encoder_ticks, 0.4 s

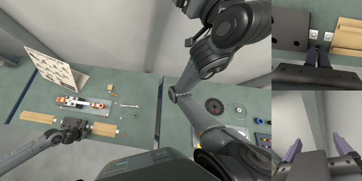R joints 44 5 -5 136 7 -98 -1, 538 -240 668, 99 0 -14, 0 -100 0, 94. L joints 66 80 -126 118 -35 -28 -89, 204 400 12, 0 0 -100, -40 -92 0, 12. Torso joints 578. Base. Camera 211 -11 822, 30 -7 -95, -21 -98 0
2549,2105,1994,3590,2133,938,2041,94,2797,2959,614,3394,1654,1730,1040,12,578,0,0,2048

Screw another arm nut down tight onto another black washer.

2550,2105,1994,3590,2133,938,2040,94,2821,2989,649,3421,1590,1740,1187,0,578,0,0,2048
